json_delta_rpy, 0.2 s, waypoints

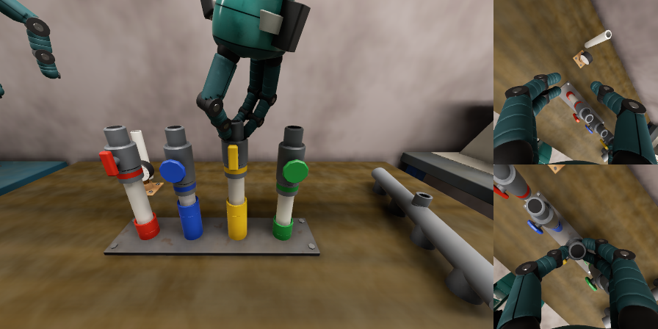R 431 17 215, 29 23 -93, 76 -65 8, 16, tips 0 -17 144, 12 17 146, -12 16 146. L 455 312 280, 42 0 -91, 69 -64 32, 45, tips 0 32 146, 12 -30 147, -12 -30 146. Base. Head 0 25. Camera 199 0 264, 91 0 -42, 0 -100 0

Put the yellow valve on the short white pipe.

{"right": {"position": {"x": -1.1, "y": 0.0, "z": -13.0}, "rotation": {"roll": -0.1, "pitch": 0.3, "yaw": 0.0}, "grip": 0.01, "thumb": {"thumb_x": 0.0, "thumb_y": 25.1, "thumb_z": -12.0}, "index": {"index_x": 0.0, "index_y": -22.8, "index_z": -10.8}, "middle": {"middle_x": 0.0, "middle_y": -20.2, "middle_z": -8.5}}, "left": {"position": {"x": 0.6, "y": 0.1, "z": 0.3}, "thumb": {"thumb_x": 0.0, "thumb_y": 0.3, "thumb_z": 0.1}, "index": {"index_x": 0.0, "index_y": -0.3, "index_z": 0.1}, "middle": {"middle_x": 0.0, "middle_y": 0.0, "middle_z": 0.3}}, "base": {"forward": -0.2, "left": 0.1, "turn_left": 0.0}}
